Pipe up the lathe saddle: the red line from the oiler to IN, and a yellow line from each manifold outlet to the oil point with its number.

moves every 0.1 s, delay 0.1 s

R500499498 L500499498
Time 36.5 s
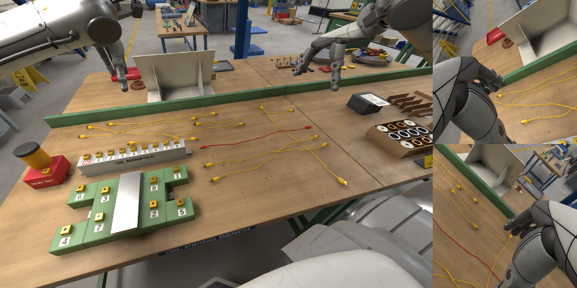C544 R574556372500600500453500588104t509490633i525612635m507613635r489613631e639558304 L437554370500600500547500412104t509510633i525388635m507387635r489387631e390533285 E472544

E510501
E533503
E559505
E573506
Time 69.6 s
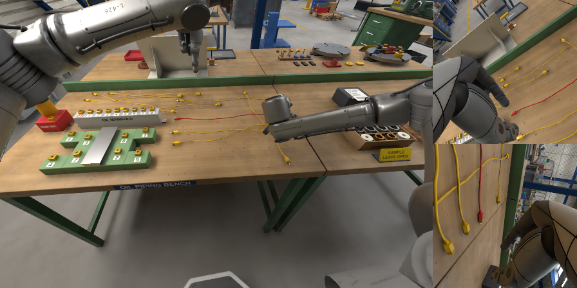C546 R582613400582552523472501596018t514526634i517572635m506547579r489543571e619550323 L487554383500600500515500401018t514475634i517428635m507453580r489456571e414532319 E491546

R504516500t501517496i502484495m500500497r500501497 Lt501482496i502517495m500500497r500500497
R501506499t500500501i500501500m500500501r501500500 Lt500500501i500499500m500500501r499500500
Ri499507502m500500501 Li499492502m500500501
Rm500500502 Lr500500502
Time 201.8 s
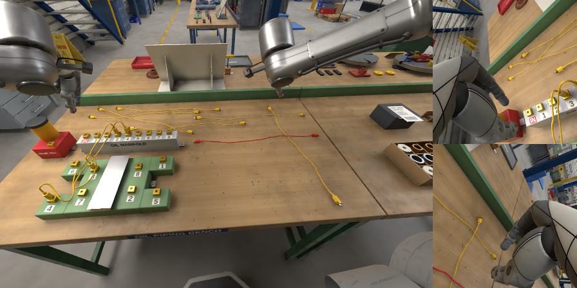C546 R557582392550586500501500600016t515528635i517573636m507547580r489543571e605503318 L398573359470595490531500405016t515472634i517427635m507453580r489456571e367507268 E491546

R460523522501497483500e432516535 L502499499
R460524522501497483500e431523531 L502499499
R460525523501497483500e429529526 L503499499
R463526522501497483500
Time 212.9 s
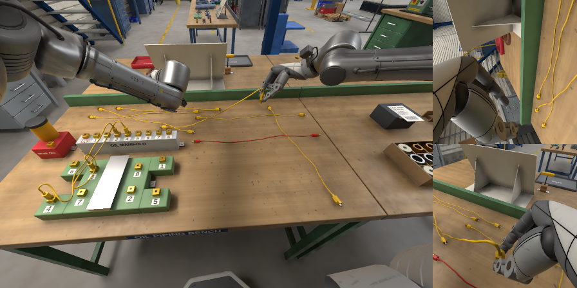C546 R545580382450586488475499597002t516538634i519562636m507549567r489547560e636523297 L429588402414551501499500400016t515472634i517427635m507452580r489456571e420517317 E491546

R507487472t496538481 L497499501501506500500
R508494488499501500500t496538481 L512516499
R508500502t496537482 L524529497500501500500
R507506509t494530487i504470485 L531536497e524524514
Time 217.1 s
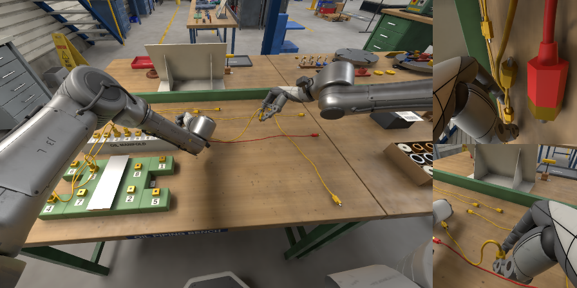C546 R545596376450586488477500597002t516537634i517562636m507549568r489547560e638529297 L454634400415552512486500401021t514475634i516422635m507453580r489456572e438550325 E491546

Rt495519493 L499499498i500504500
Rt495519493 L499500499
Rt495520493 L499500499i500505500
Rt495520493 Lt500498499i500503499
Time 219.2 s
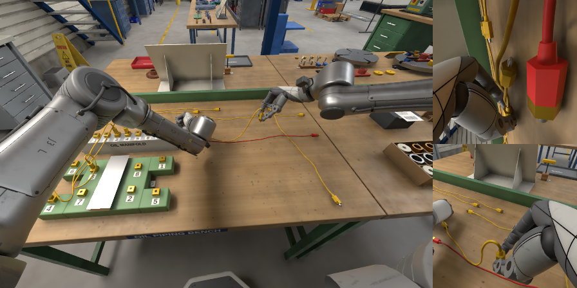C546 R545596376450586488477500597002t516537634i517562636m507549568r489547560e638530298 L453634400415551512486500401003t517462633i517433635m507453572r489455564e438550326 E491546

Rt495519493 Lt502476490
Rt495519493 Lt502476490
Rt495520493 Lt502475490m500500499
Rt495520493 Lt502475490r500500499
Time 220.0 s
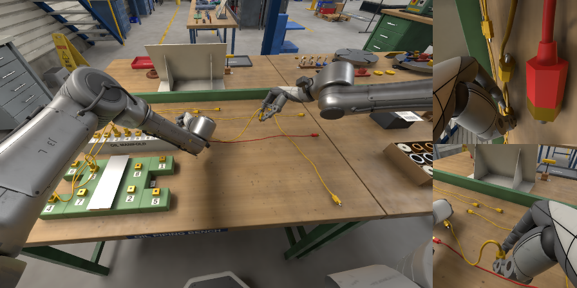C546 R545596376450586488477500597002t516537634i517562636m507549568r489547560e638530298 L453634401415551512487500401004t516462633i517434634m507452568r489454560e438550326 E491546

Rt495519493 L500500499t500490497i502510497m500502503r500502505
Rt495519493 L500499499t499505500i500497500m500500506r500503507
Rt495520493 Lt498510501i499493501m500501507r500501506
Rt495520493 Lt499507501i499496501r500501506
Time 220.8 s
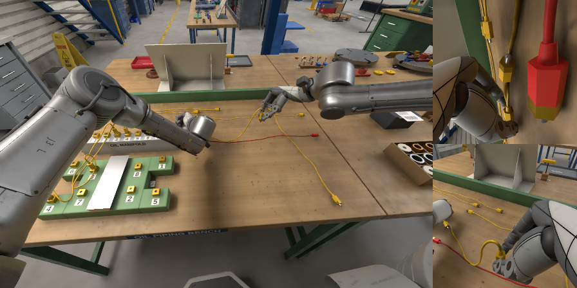C546 R545596376450586488477500597002t516537634i517562636m507549568r489547560e638529297 L454634400415552512486500401014t515471635i516427636m507453576r489456571e438550325 E491546

Rt495519493 Lt500499500m500500502
Rt495519493 Lm500500503
Rt495520493
Rt495520493 L499501499500500500500i501502500m500499502
Rt495519493 Lt501495500i501505500
Rt495519493 Lt501494500i501506500
Rt495520493 Lt501494500i501507500
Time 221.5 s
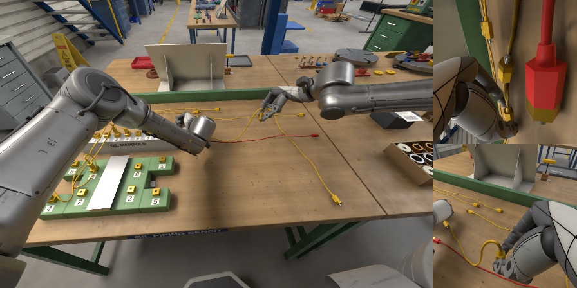C546 R545596376450586488477500597002t516537634i517562636m507549568r489547560e638529297 L454634400415551512486500401013t515470635i516428636m507453580r489457571e438551326 E491546

Rt495520493 Lt501493499i501508499
Rt495519493 Lt501492499i501509499
Rt495519493 Lt501495499i501509499
Rt495520493 Lt500498499i501509499
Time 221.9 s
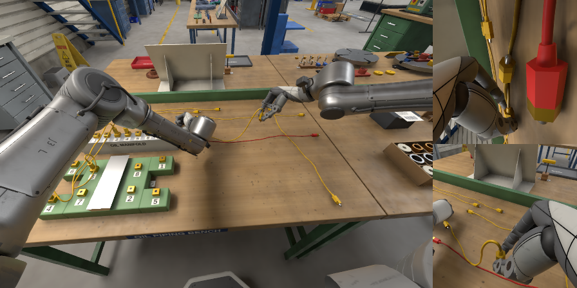C546 R545596376450586488477500597002t516537634i517562636m507549568r489547560e638530297 L454634400415551512486500401007t516466635i516433636m507453581r489457571e438550326 E491546

Rt495520493 Li501510499
Rt495519493 Li502511498
Rt495519493 Li502512497
Rt495520493 Lt501493499i502512497
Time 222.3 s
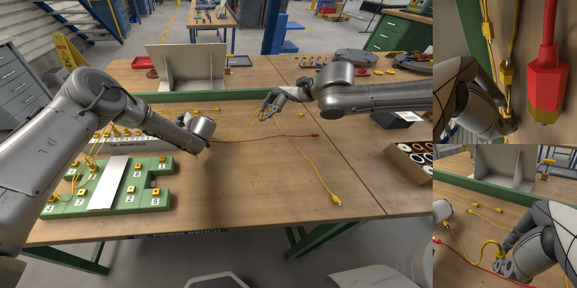C546 R545596376450586488477500597002t516537634i517562636m507549568r489547560e638529297 L454634401415551512486501401006t516467635i517436638m507453581r489457571e438550326 E491546

Rt495520493 Lt502482494i504522492m500500497r500500498
Rt495519493 Lt503472490i506532486r500500497
Rt495519493 Lt504469488i507536484m500500496r500500497
Rt495520493 Lt504470488m500500497r500500497
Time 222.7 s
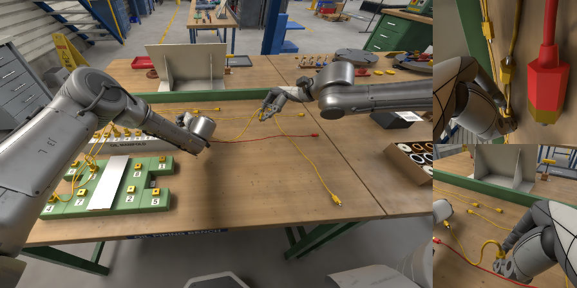C546 R545596376450586488477500597002t516537634i517562636m507549568r489547560e638529297 L454634401415551512486501401004t516465634i517438637m507453578r489456570e438550326 E491546

Rt495520493 Lt504470488m500500497r500500497
Rt495519493 Lt503470488m500500497r500500497
Rt495519493 Lt503469488m500500497r500499497
Rt495520493 Lt504469488m500500497r500499497
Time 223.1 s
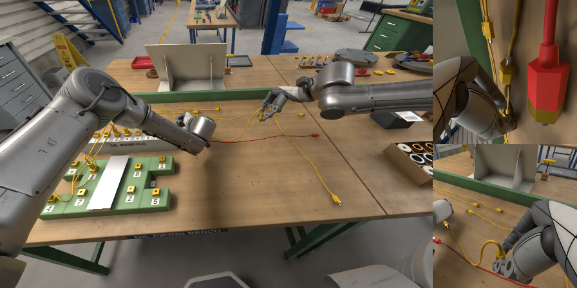C546 R545596376450586488477500597002t516537634i517562636m507549568r489547560e638529297 L454634401415551512486501401002t516465635i517441636m507453574r489456566e438550326 E491546

Rt495520493 Lt504469488i507533484m500500497r500499497
Rt495519493 Lt504469488m500500497r500499497
Rt495519493 L499501497t505462483i508540478m500499497
Rt495520493 L499500497t505461482i509541477r500499499
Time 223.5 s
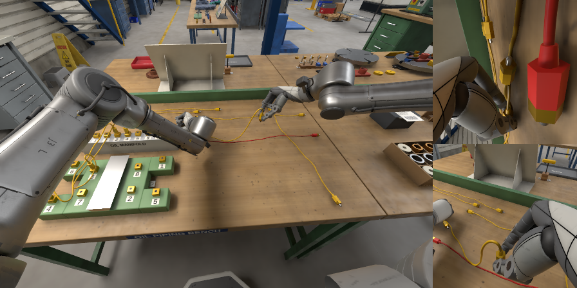C546 R545596376450586488477500597002t516537634i517562636m507549568r489547560e638529297 L454634401415551512486501401002t516465635i517441636m507453570r489455562e438550326 E491546

Rt495520493 L500496497t505460481i509541476m500499498r500499499
Rt495519493 L503491496t505461481
R501498498t495519493 L508486494t505463483i508538479
R504496496t495520493 L512484491t503471489i506531486r500499499
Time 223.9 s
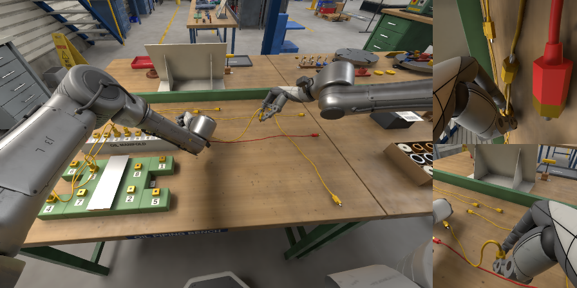C546 R545596376450586488477500597002t516537634i517562636m507549568r489547560e638529297 L454632399415552512486500401002t516465635i518442636m507452568r489454560e438549325 E491546

R508494493t495520493 L516483488t502479493i504523491m500499499e511488500
R513492490t495519493 L520483485t502479493
R517491488t495519493 L522483484t503477493
R518490487t495520493 L521484484t502477493m500501501r500500501
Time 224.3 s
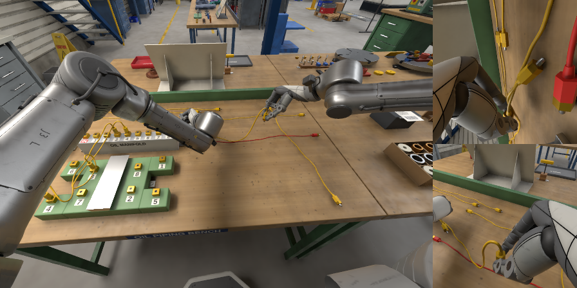C546 R549594374450586488477500597002t516537634i517562636m507549568r489547560e640528293 L462625395415552512486500401004t516467635i518443636m507451567r489453559e441543325 E491546

R518488487t495520493 L521483484t503477493
R518487487t495519493 L521480483t503476492
R515485486t495519493 L519476482t503476492
R510482486t495520493 L514471482t503474491i503523490e508479497
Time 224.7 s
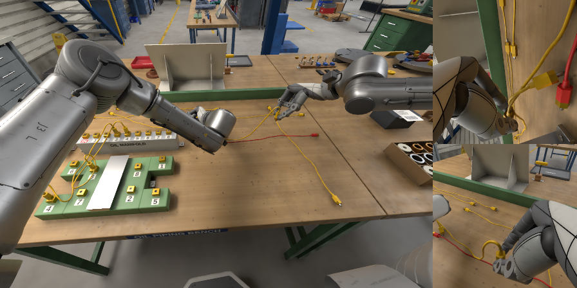C546 R557589369450586489478500597002t516537634i517562636m507549568r489547560e644525283 L471618389415552512486500401004t515468635i519444636m507452567r489453560e445538325 E491546

R506480487t495520493 L510467483t503474492
R502480488t495519493 L507466484t504470490i504526488
R499483491t495519493 L505471487t504467487i504530485
R499488494t495520493 L502480492t505463485i506533482
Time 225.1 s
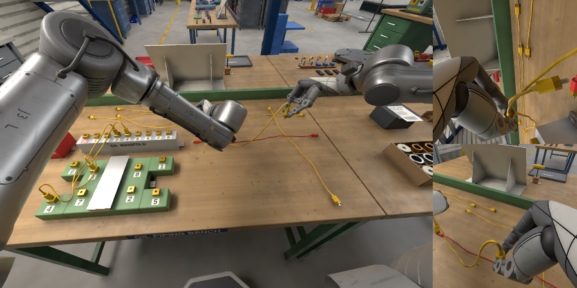C546 R561582364450586489477500597002t516537634i517562636m507549568r489547560e646523276 L476605382415552512486500401004t515468635i519444636m507452568r489453560e446528323 E491546

R499493497t495520493 L501489495t505465486i506532484
R499497498t495519493 Lt503473491i504524489m500499499r500500499
Rt495519493 Lt503476493i504520492
Rt495519493 L499499499t503476493
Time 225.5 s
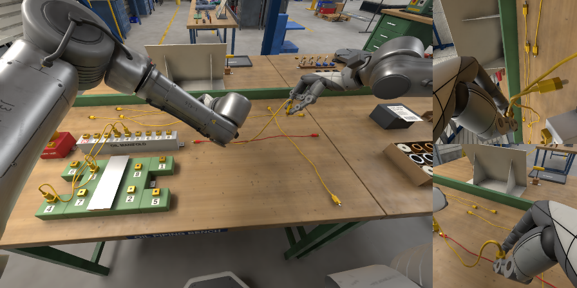C546 R561579363450586488477500597002t516537634i517562636m507549568r489547560e646522274 L477600379415552512486500401004t515468635i518444636m507451567r489453560e445524322 E491546

Rt495520493 Lt503476492m500500501
Rt495520493 Lt503476492r500500501
Rt495519493 Lt503476492
Rt495519493 Lt503476492
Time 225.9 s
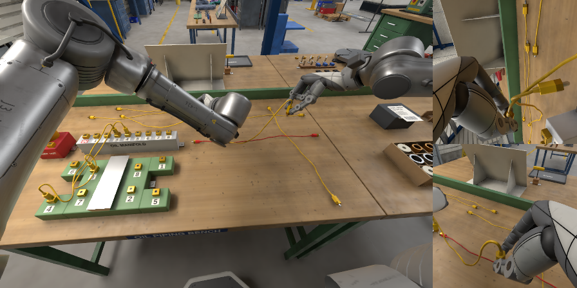C546 R561579362450586488477500597002t516537634i517562636m507549568r489547560e646522274 L477600379415552512486500401004t515468635i518444636m507451567r489453559e445524322 E491546

Rt495519493 Lt503476493
Rt495520493 Lt503476493
Rt495520493 Lt503476493
Rt495519493 Lt503475492
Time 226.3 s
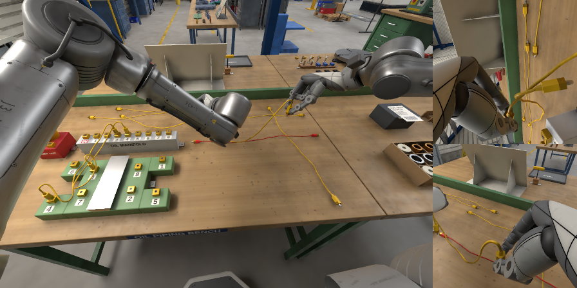C546 R561579362450586488477500597002t516537634i517562636m507549568r489547560e646522274 L477600379415552512486500401005t515468636i518444636m507451568r489453560e445525322 E491546

Rt495519493 Lt503475492
Rt495519493 Lt503475492
Rt495520493 Lt503475492
Rt495520493 Lt503475492
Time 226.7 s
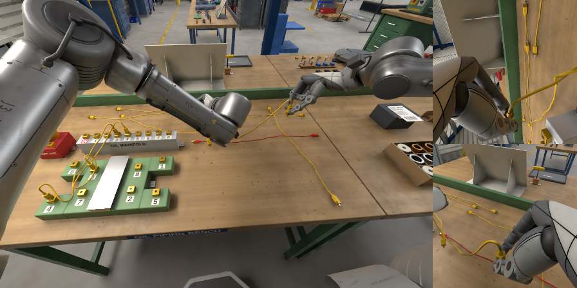C546 R561579362450586488477500597002t516537634i517562636m507549568r489547560e646522274 L477600379415552512486500401005t515468636i518444636m507451568r489453560e445525322 E491546

Rt495519493 Lt503475492
Rt495519493 Lt503475492
Rt495519493 Lt503475492
Rt495520493 Lt503475492
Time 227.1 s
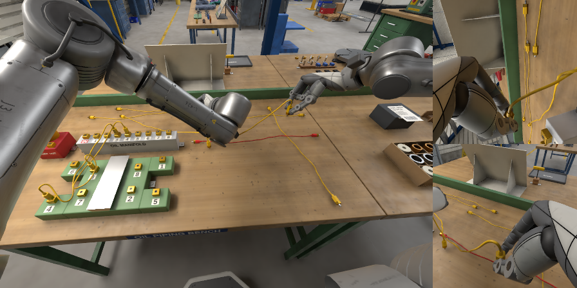C546 R561579362450586488477500597002t516537634i517562636m507549568r489547560e646522274 L477600379415552512486500401005t515468636i518444636m507451568r489453560e445525322 E491546

Rt495520493 Lt503475492
Rt495519493 Lt503475492
Rt495519493 Lt503475492
Rt495519493 Lt503475492
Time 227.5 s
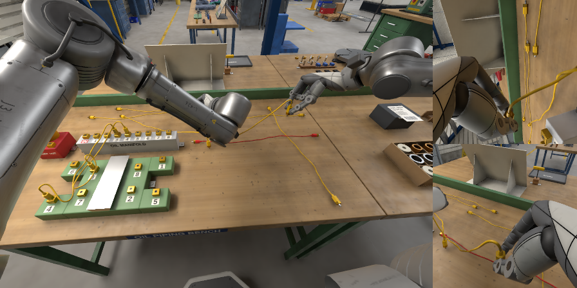C546 R561579362450586488477500597002t516537634i517562636m507549568r489547560e646522274 L477600379415552512486500401005t515468636i518444636m507451568r489453560e445525322 E491546

Rt495520493 Lt503475492
Rt495520493 Lt503475492
Rt495519493 Lt503475492
Rt495519493 Lt503475492
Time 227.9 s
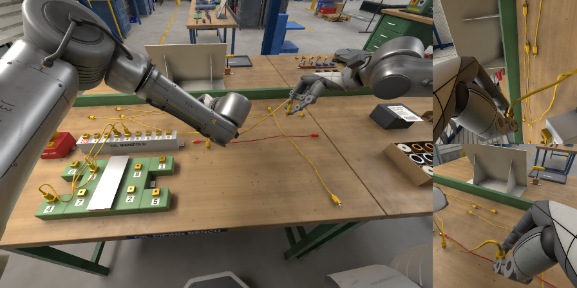C546 R561579362450586488477500597002t516537634i517562636m507549568r489547560e646522274 L477600379415552512486500401005t515468636i518444636m507451568r489453560e445525322 E491546

Rt495519493 Lt503475492
Rt495520493 Lt503475492
Rt495520493 Lt503475492 B498498500
Rt495519493 Lt503475492 B491491499
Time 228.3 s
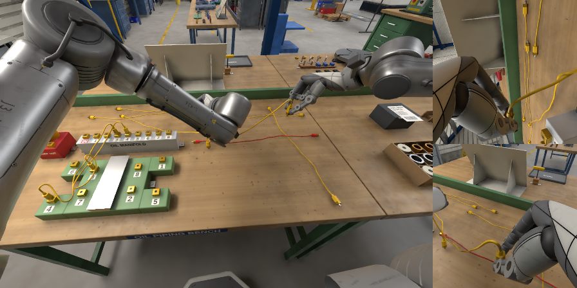C546 R561579362450586488477500597002t516537634i517562636m507549568r489547560e646522274 L477600379415552512486500401005t515468636i518444636m507451568r489453560e445525322 E491546

Rt495519493 Lt503475492 B481482497
Rt495519493 Lt503475492 B471473496
Rt495520493 Lt503475492 B463466495
Rt495519493 Lt503475492 B458461495
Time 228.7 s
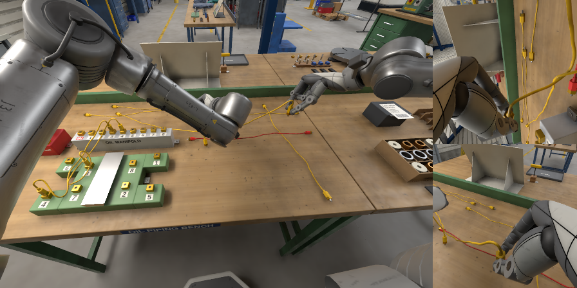C546 R562579362450586488477501597002t516537634i517562636m507549568r489547560e648522272 L478600379415552512486500401005t515468636i518444636m507451568r489453560e447524321 E491546

Rt495519493 Lt503475492 B457459494
Rt495519493 Lt503475492 B459461494
Rt495520493 Lt503475492 B463465495
Rt495520493 Lt503475492 B470472496
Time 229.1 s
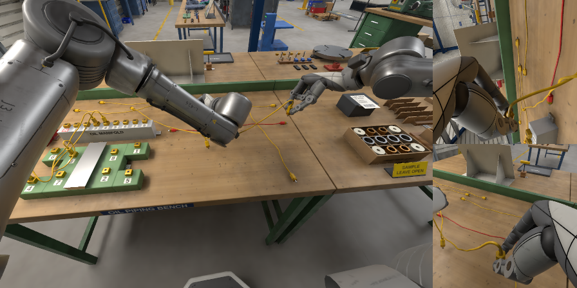C546 R561579363450586488477500597002t516537634i517562636m507549568r489547560e646522274 L477600380415551512486500401005t515468636i518444636m507451568r489453560e445525323 E491546

Rt495519493 Lt503475492 B479481497
Rt495519493 Lt503475492 B489490498
Rt495519493 Lt503475492
Rt495520493 Lt503475492
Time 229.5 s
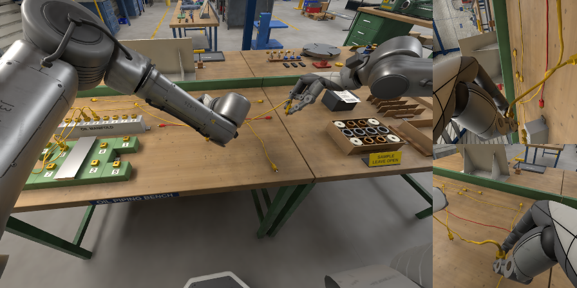C545 R560579363450586488477500597002t516537634i517562636m507549568r489547560e645522276 L476600380415551512486500401005t515468636i518444636m507451568r489453560e443525324 E491546

Rt495520493 Lt503475492
Rt495519493 Lt503475492
Rt495519493 Lt503475492
Rt495519493 Lt503475492
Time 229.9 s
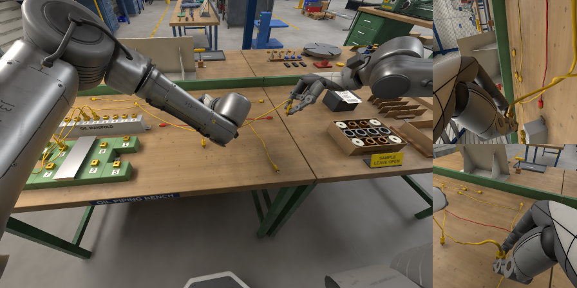C546 R561579362450586488477500597002t516537634i517562636m507549568r489547560e647522273 L477600379415552512486500401005t515468636i518444636m507451568r489453560e446524322 E491546

Rt495520493 Lt503475492
Rt495520493 Lt503475492
Rt495519493 Lt503475492
Rt495519493 Lt503475492
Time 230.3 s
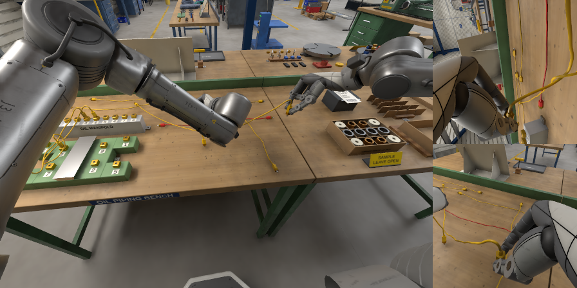C546 R561579363450586488477500597002t516537634i517562636m507549568r489547560e646522274 L477600379415552512486500401005t515468636i518444636m507451568r489453560e445525322 E491546

Rt495519493 Lt503475492
Rt495520493 Lt503475492
Rt495520493 Lt503475492
Rt495519493 Lt503475492
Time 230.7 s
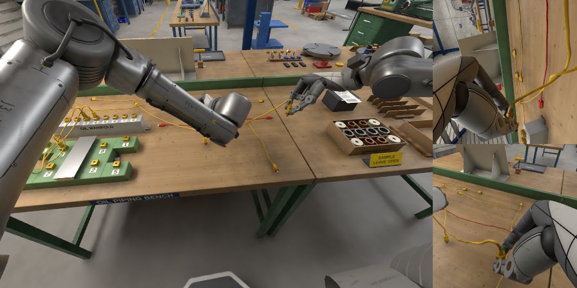C546 R561579362450586488477500597002t516537634i517562636m507549568r489547560e646522274 L477600379415552512486500401005t515468636i518444636m507451568r489453560e445525323 E491546

Rt495519493 Lt503475492
R499500500500500499500t495519493 Lt503475492
R498502504501500497500t495520493 L497501499500499500500t503475492
R497505510502500494500t495520493 L495504499500498500500t503475492
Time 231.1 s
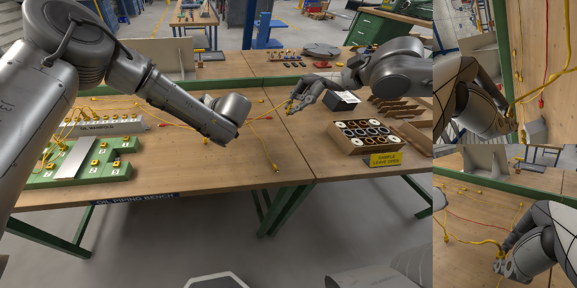C546 R561579363450586488477500597002t516537634i517562636m507549568r489547560e646522274 L477600379415552512486500401005t515468636i518444636m507451568r489453560e445525322 E491546

R496509518503499490500t495519493 L492507499500497500500t503475492
R496512525505499486500t495519493 L489509499500495500500t503475492
R495515529506499484500t495521492i504479491 L487511500500494500500t503475492
R494516531506499483500t495525490i505475489 L487511500500494500500t503475492
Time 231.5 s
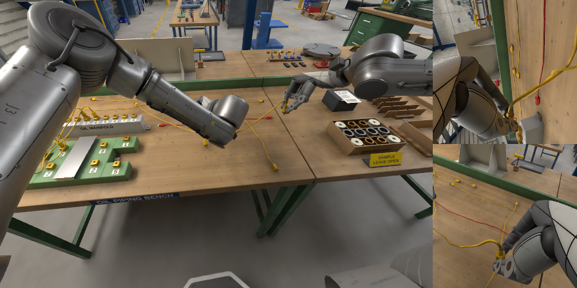C546 R560583371463593491476499597002t516537634i517562636m507549568r489547560e643523284 L474603379415552507491500400005t515468636i518444636m507451568r489453560e445527323 E491546

R495516530506499483500t495529488i505472486 L488511499500495500500t503475492
R495516530506499483500t496532486i506469484 L488511499501495500500t503475492
R494517531506499482500t496535484i506465482e476505538 L488511499501494500500t503475492
R494518532506499482500t497538481i506463479 L487512499500494500500t503475492
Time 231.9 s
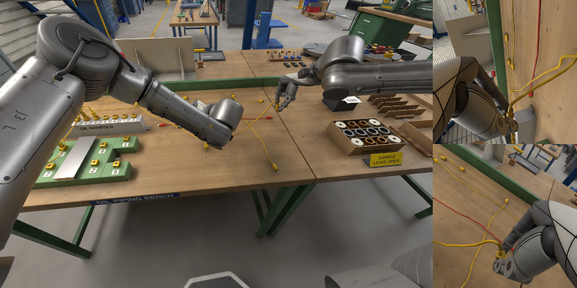C546 R559591385487599498474498596002t516538634i518561635m507549568r489547560e636526299 L469608379414552500500500400005t515468636i518444636m507451568r489453560e443531324 E491546

R494517532506499482500t497538481 L487512499500494500500t503475492
R495518532506499481500t496538481 L487512499500494500500t503475492
R495518532507499481500t496538482 L487512499500494500500t503475492
R495519532507498482500t496537482 L487511499500494500500t503475492e501509501
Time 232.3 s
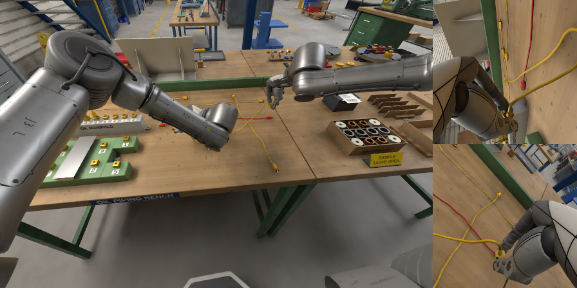C546 R559599399514599506471498596001t517538634i519561636m507549568r489547560e625529314 L464614379415551492509500400005t515468636i518444636m507451568r489453560e442536325 E491546

R495519532507498482500t496538482 L487512499500494500500t503475492
R495519531506499482500t495538481 L487511500500495500500t503475492
R494520530506499482500t495538481e462516528 L487511500500495500500t503475492
R493521527507498482500t495538481e462516525 L486510501500495500500t503475492
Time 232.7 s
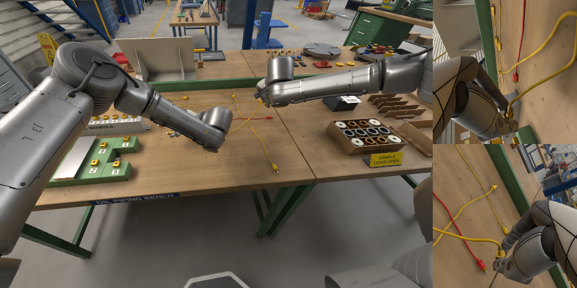C546 R558608414539591515469498595001t516538634i519561636m507549568r489547560e611535326 L459619379416551485518500402005t515468636i518444636m507451568r489453560e442540325 E491546

R492521525507498482500t495538482e463521522 L486510502500496500500t503475492
R493522522506499482500t494537482e461526521 L486509504501497500500t503475492i504519492
R492522521506499482500t494537482e461526518 L486509504501497500500t503475492
R492521520506498483500t494538481e459525516 L486509504500497500500t503475492
